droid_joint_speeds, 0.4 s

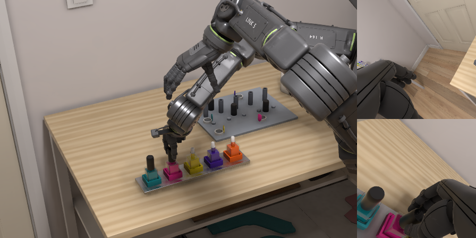R joints 102 -7 -127 68 85 -80 127, 584 3 84, 1 0 -100, 62 -79 1, 15, tips 11 25 105, 20 53 106, 4 53 105, -8 36 47, -18 35 42. L joints 166 45 -132 117 105 -81 78, 433 219 412, 0 0 -100, -93 -38 0, 81, tips 13 10 103, 18 -89 104, 3 -90 105, -11 -90 102, -24 -88 86. Torso joints 686. Base. Camera 34 1256 993, 33 -80 -51, -93 -36 -4

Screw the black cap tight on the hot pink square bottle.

[-0.02, 0.70, 0.24, 0.84, -0.99, 0.86, -1.20, 0.72, 0.000, -0.011, 0.001, 0.000, 0.010, 0.000, 0.000, 0.008, 0.001, 0.000, 0.000, 0.000, 0.000, 0.000, 0.000, 0.01, 0.01, 0.00, 0.00, 0.00, 0.00, -0.01, 0.00, 0.000, 0.000, 0.000, 0.000, 0.000, 0.000, 0.000, 0.000, 0.000, 0.000, 0.000, 0.000, 0.000, 0.000, 0.000, -0.001, 0.000, 0.000, 0.000]
